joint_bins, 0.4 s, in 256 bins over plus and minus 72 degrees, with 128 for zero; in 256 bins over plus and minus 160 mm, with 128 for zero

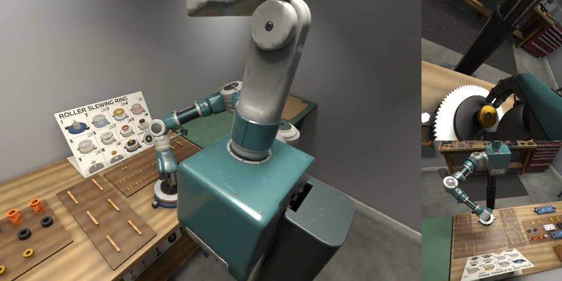R joints 86 41 -114 92 122 -78 -119, 413 -134 92, -1 2 -100, -94 35 2, 44, tips 15 17 124, 23 76 126, 6 76 126, -10 40 66, -22 39 60. Torso joints 820. Base. Camera -78 294 757, 49 -66 -57, -75 -65 11

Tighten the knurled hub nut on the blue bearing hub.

131 110 122 130 105 106 83 115 128 128 128 128 128 128 128 128 128 128 128 128 128 128 128 133 128 128 128
